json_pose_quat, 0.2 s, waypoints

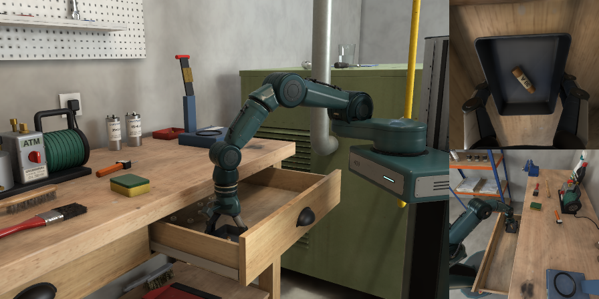R 536 -2 745, 0 0 -100, 71 -70 0, 96, tips 0 -55 123, 10 55 124, -10 55 124. Camera 700 931 1203, -17 -96 -22, -98 18 -2
{"arm": {"position": [0.536, -0.002, 0.745], "rotation": [0.000, 0.923, 0.384, -0.002], "gripper": 0.096, "thumb": [0.000, -0.055, 0.123], "index": [0.010, 0.055, 0.124], "middle": [-0.010, 0.055, 0.124]}}

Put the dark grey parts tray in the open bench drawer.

{"arm": {"position": [0.536, -0.002, 0.743], "rotation": [0.001, 0.923, 0.384, -0.002], "gripper": 0.097, "thumb": [0.000, -0.056, 0.123], "index": [0.010, 0.057, 0.124], "middle": [-0.010, 0.057, 0.124]}}
